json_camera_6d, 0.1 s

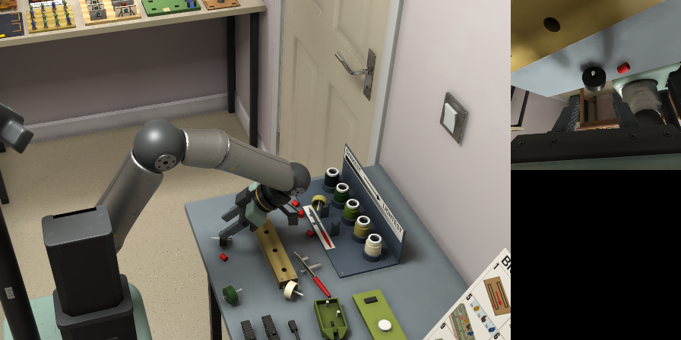R -71 134 1687, -71 51 49, -8 63 -77, 50. Base. Camera 1241, 1 -77 -63
{"arm": {"position": [-0.071, 0.134, 1.687], "rotation": [0.702, 0.584, 0.407, -0.079, 0.632, -0.771], "gripper": 0.050}, "base": [0.000, 0.000, 0.000]}

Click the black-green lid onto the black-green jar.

{"arm": {"position": [-0.071, 0.144, 1.695], "rotation": [0.702, 0.584, 0.408, -0.079, 0.632, -0.771], "gripper": 0.050}, "base": [0.000, 0.000, 0.000]}
